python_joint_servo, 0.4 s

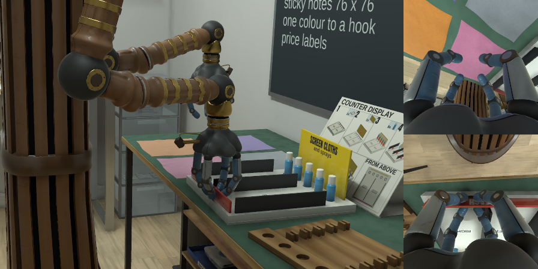R joints -10 -23 -12 110 -5 -87 -22, 330 -102 50, 1 0 -100, 73 69 1, 27, tips 0 -23 179, 23 0 178, 0 23 179, -23 -1 179. L joints 9 -6 4 115 0 -108 152, 470 331 178, 0 0 -100, 97 -26 0, 60, tips 0 40 179, 40 0 179, 0 -40 179, -40 0 179. Torso joints 643. Base. Camera -239 -1459 548, 35 91 -23, 94 -35 4
right.servo_j([-0.182, -0.401, -0.207, 1.920, -0.083, -1.511, -0.383])
right.gripper.move(0.027)
right.move_thumb(0.000, -0.023, 0.179)
right.move_index(0.023, 0.000, 0.178)
right.move_middle(0.000, 0.023, 0.179)
right.move_ring(-0.023, -0.001, 0.179)
left.servo_j([0.152, -0.109, 0.069, 1.999, 0.007, -1.886, 2.661])
left.gripper.move(0.060)
left.move_thumb(0.000, 0.040, 0.179)
left.move_index(0.040, 0.000, 0.179)
left.move_middle(0.000, -0.040, 0.179)
left.move_ring(-0.040, 0.000, 0.179)
torso.move(0.643)
base.move(0.000, 0.000, 0.000)

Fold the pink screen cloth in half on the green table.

right.servo_j([-0.183, -0.407, -0.210, 1.971, -0.085, -1.557, -0.383])
right.gripper.move(0.026)
right.move_middle(0.000, 0.022, 0.179)
left.servo_j([0.142, -0.114, 0.069, 2.000, 0.008, -1.885, 2.570])
left.gripper.move(0.065)
left.move_thumb(0.000, 0.042, 0.179)
left.move_index(0.043, 0.000, 0.179)
left.move_middle(0.000, -0.042, 0.179)
left.move_ring(-0.043, 0.000, 0.179)
